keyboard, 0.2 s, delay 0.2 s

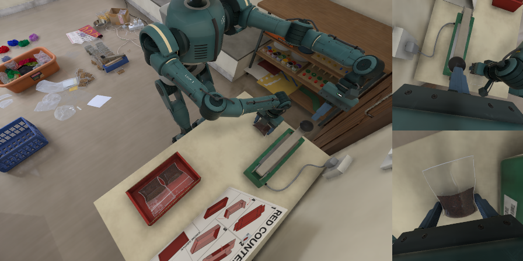R 361 767 464, 0 100 0, 63 0 -77, 77. L 476 551 382, -35 89 -31, -68 -1 73, 0. Base. Camera 779, 2 87 49, 100 -3 0

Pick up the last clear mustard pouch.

R> r7 i1 l1 x1
